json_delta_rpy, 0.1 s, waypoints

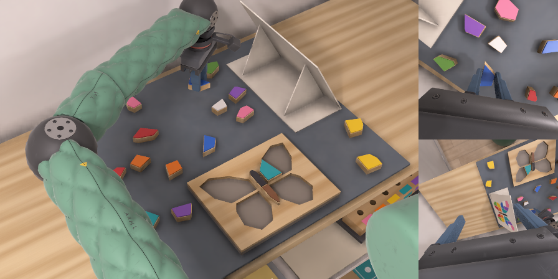R 665 -391 431, 0 0 -100, 0 100 0, 110. L 911 -93 76, 0 0 -100, -63 77 0, 27. Camera -70 392 1092, 59 -31 -75, -46 -89 0

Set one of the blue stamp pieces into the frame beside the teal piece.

{"right": {"position": {"x": 0.0, "y": 0.0, "z": -0.2}, "rotation": {"roll": -0.1, "pitch": 0.0, "yaw": 0.0}}, "left": {"position": {"x": -89.6, "y": -22.2, "z": 7.1}, "rotation": {"roll": -0.2, "pitch": 0.4, "yaw": 17.0}, "grip": 0.21}}
